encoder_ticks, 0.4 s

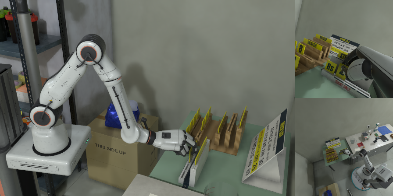R joints -8 31 133 13 -64 36, 670 135 929, 52 29 -80, 85 -6 53, 0, tips 27 81 166, 30 100 179, 5 90 181, -14 54 83, -30 54 77. Torso joints 573. Base. Camera 678 -1061 1849, -15 87 -48, 99 17 1
1962,2400,3559,2191,1317,2457,0,27,81,166,30,100,179,5,90,181,-14,54,83,-30,54,77,573,0,0,2048

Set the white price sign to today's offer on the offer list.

1961,2419,3554,2200,1301,2458,0,27,85,165,30,94,178,6,85,180,-14,53,84,-30,54,78,573,0,0,2048
